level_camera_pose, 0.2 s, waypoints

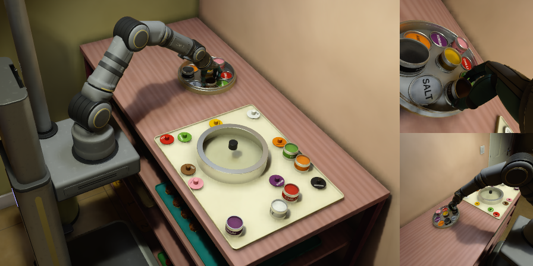R 93 1100 1510, 0 100 0, 72 0 69, 48, tips 13 8 105, 18 68 105, 3 68 106. Base. Camera 1141, 3 67 74, 100 -5 0
R523775628500600500572500569048t500500500i500500500m500500500 B500500500

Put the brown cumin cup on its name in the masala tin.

R523775628500600501572500569054t500496500i500504500m500504500
